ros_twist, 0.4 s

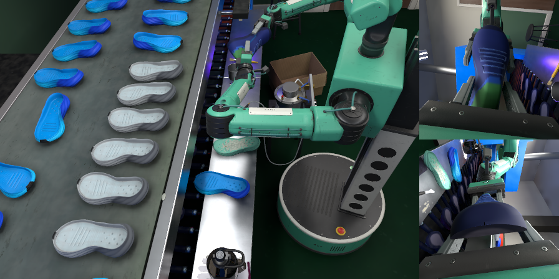R 536 -237 1038, 20 98 -9, -13 12 99, 89. L 549 -178 1030, 25 -96 11, 10 -9 -99, 54. Base. Camera 151 981 1920, 32 -53 -78, -92 -38 -11

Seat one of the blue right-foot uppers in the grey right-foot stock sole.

right_twist: {linear: {x: -0.001, y: 0.001, z: -0.002}, angular: {x: -0.02, y: 0.00, z: 0.00}}
right_gripper: {position: 0.110}
left_twist: {linear: {x: -0.001, y: 0.001, z: -0.001}, angular: {x: 0.01, y: 0.02, z: 0.00}}
left_gripper: {position: 0.044}
cmd_vel: {linear: {x: 0.000, y: 0.000}, angular: {z: 0.000}}
